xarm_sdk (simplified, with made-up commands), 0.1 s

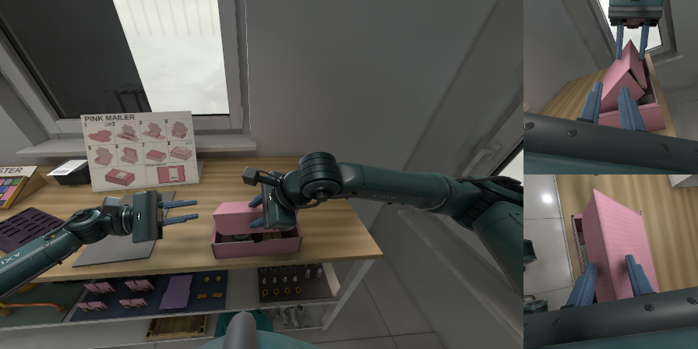R 412 -17 877, 37 49 -79, 91 -2 41, 41. L 435 136 884, 19 -98 -5, -79 -12 -61, 24. Base. Camera 117 -8 1204, 81 -7 -57, -9 -100 0
right.set_servo_cartesian([412.3, -16.6, 876.8, 152.5, -27.2, 102.1])
right.set_gripper_position(317)
left.set_servo_cartesian([434.9, 135.9, 884.1, -95.1, -52.5, -165.2])
left.set_gripper_position(182)
base.move(0.0, 0.0, 0.0)

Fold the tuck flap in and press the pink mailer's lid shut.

right.set_servo_cartesian([404.0, -16.9, 859.1, 144.4, -25.2, 105.7])
right.set_gripper_position(306)
left.set_servo_cartesian([432.3, 157.6, 886.4, -101.9, -67.7, -150.3])
base.move(-0.1, 0.0, 0.0)
